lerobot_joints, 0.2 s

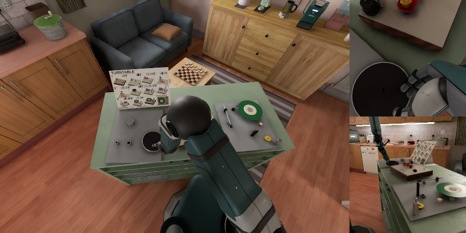R joints -70 52 120 -12 127, 207 465 75, -24 74 -62, 52 -45 -73, 30, tips 15 24 124, 24 69 125, 6 69 125. Torso joints 806. Base. Head 32 58. Camera -1 210 903, 45 28 -85, 53 -85 0
{"j1.pos": -70.4, "j2.pos": 51.8, "j3.pos": 120.2, "j4.pos": -12.2, "j5.pos": 127.4, "grip.pos": 31, "thumb_x.pos": 15.2, "thumb_y.pos": 24.4, "thumb_z.pos": 124.2, "index_x.pos": 23.9, "index_y.pos": 69.4, "index_z.pos": 125.3, "middle_x.pos": 6.4, "middle_y.pos": 69.1, "middle_z.pos": 125.4, "t1.pos": 806.1, "forward.pos": 0.0, "left.pos": 0.0, "turn_left.pos": 0.0, "pan.pos": 32.0, "tilt.pos": 58.0}

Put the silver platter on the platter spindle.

{"j1.pos": -71.1, "j2.pos": 52.0, "j3.pos": 120.7, "j4.pos": -11.5, "j5.pos": 137.0, "grip.pos": 31, "thumb_x.pos": 15.5, "thumb_y.pos": 23.8, "thumb_z.pos": 123.8, "index_x.pos": 23.4, "index_y.pos": 69.6, "index_z.pos": 125.8, "middle_x.pos": 6.4, "middle_y.pos": 68.7, "middle_z.pos": 125.0, "t1.pos": 806.1, "forward.pos": 0.0, "left.pos": 0.0, "turn_left.pos": 0.0, "pan.pos": 32.2, "tilt.pos": 58.0}
